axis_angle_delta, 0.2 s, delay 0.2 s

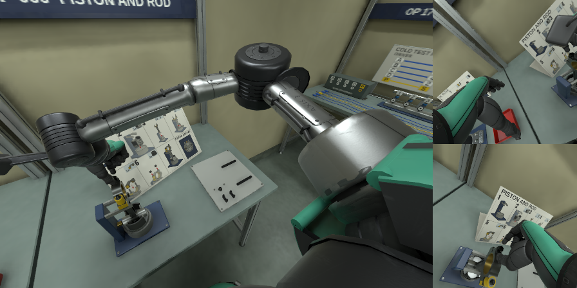R 463 36 237, 0 -1 -100, 99 -14 0, 13, tips 15 27 124, 15 65 125, 6 43 73, -10 40 64, -21 39 59. L 401 271 312, 0 0 -100, -100 0 0, 96, tips 15 12 123, 21 -106 124, 4 -106 125, -13 -107 122, -28 -104 102. Base. Camera 88 -46 582, 63 -42 -65, -54 -84 2

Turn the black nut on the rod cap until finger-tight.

right position: 0.0 0.0 -0.1; rotation: 0.00 0.02 1.00 47.5; gripper: 1.0; thumb: 0.0 0.2 0.0; index: -0.1 0.0 0.0; middle: 0.0 0.0 0.1; ring: 0.0 0.0 0.1; little: 0.1 0.0 -0.1
left position: 0.0 0.0 0.0; rotation: 0.97 0.13 0.20 0.1
base: 0.0 0.0 0.0
